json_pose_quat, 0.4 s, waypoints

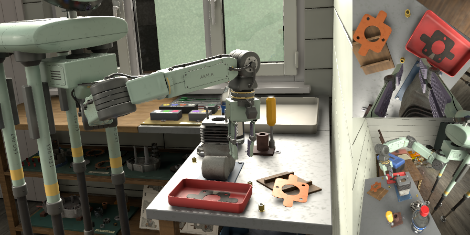R 680 134 122, -3 -4 -100, -63 -78 5, 34. Base. Camera 1313 -813 536, -65 71 -26, 75 66 -8
{"arm": {"position": [0.680, 0.134, 0.122], "rotation": [0.026, 0.943, -0.332, -0.008], "gripper": 0.034}, "base": [0.000, 0.000, 0.000]}

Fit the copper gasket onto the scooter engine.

{"arm": {"position": [0.771, 0.232, 0.112], "rotation": [0.068, 0.835, -0.546, -0.023]}}
